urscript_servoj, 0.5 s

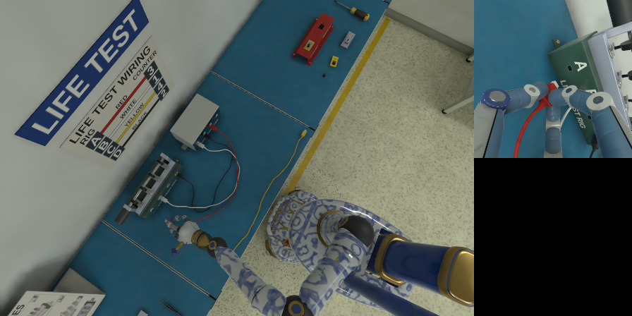R joints -75 68 -60 100 159 17 -39, 669 288 67, 86 8 -51, 34 -83 44, 6, tips 0 -15 146, 2 2 140, -13 8 146. Torso joints 535. Base. Camera 439 149 1139, 11 -21 -97, -89 -46 0
servoj([-1.3139, 1.1936, -1.0501, 1.7523, 2.7824, 0.2903, -0.6867])
rq_move(245)
set_thumb([0.000, -0.015, 0.146])
set_index([0.002, 0.002, 0.140])
set_middle([-0.013, 0.008, 0.146])
set_torso([0.535])
set_base([0.000, 0.000, 0.0000])

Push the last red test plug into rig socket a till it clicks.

servoj([-1.1652, 1.2791, -0.9806, 1.4486, 2.7196, 0.0033, -0.5318])
rq_move(255)
set_thumb([-0.001, 0.000, 0.138])
set_index([0.000, 0.000, 0.139])
set_middle([0.002, -0.012, 0.133])
